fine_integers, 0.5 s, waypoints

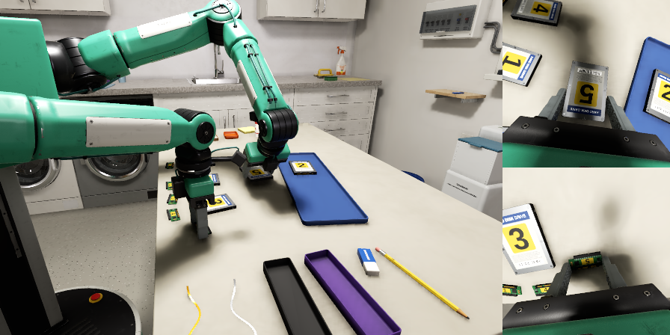R 500 239 815, 0 0 -100, 86 -50 0, 54. L 457 517 833, -51 34 -79, 56 83 0, 69. Camera 908 -124 1163, -55 74 -38, 80 60 0
49953,23853,81528,27228,15662,60,5388,45744,51685,83312,-7284,-23948,-2496,6912

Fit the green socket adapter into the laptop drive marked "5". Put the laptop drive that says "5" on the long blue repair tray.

49411,23300,85449,27201,15726,131,4396,47484,45643,87333,-1356,-24775,-412,5942
